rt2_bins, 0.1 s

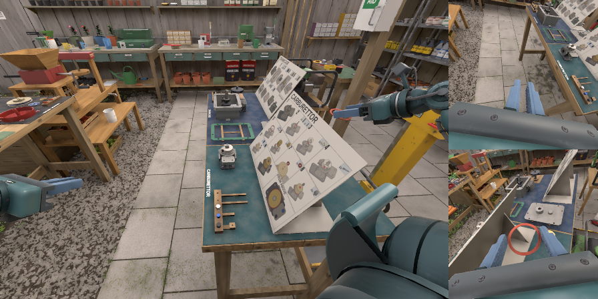R 380 -625 260, 87 7 -50, 8 -100 0, 64. L 530 127 192, 58 -58 -57, -71 -71 0, 12. Base. Camera 105 -42 512, 69 -39 -61, -49 -87 0

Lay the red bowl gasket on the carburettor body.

0 136 133 144 129 126 121 114 128 128 128 128 128 128 227 128 128 128
